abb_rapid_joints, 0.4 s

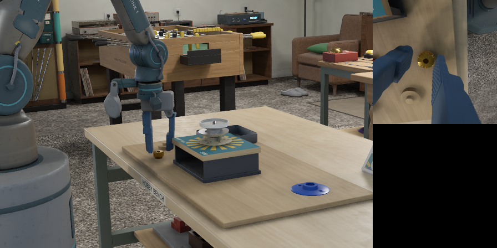R joints -21 28 127 0 26 -44, 426 153 43, 0 0 -100, -90 43 0, 35. Torso joints 145. Camera -70 -1352 460, 36 91 -22, 93 -37 -4
MoveAbsJ [-21.1,27.6,126.6,0.1,25.9,-43.7], vmax, fine, tool0;
g_MoveTo 34.6;
Set_torso [144.9];

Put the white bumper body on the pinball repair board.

MoveAbsJ [-19.3,16.2,125.2,3.7,36.8,-39.1], vmax, fine, tool0;
g_MoveTo 90.0;
